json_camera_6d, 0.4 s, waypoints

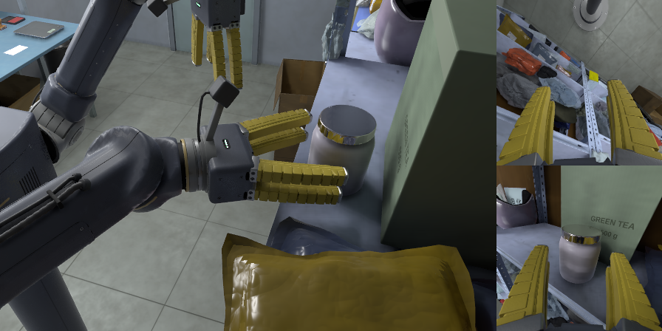R 96 -16 510, 97 -9 24, 24 64 -73, 96. L -59 -165 721, -4 76 65, -43 -60 67, 89. Camera 1888, 3 -76 -65
{"right": {"position": [0.096, -0.016, 0.510], "rotation": [0.084, -0.761, -0.643, 0.241, 0.642, -0.728], "gripper": 0.096}, "left": {"position": [-0.059, -0.165, 0.721], "rotation": [-0.900, 0.260, -0.350, -0.435, -0.599, 0.673], "gripper": 0.089}}

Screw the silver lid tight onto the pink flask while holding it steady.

{"right": {"position": [0.012, -0.008, 0.489], "rotation": [0.086, -0.762, -0.642, 0.243, 0.641, -0.728], "gripper": 0.096}, "left": {"position": [-0.058, -0.165, 0.721], "rotation": [-0.900, 0.260, -0.350, -0.435, -0.599, 0.673], "gripper": 0.089}}
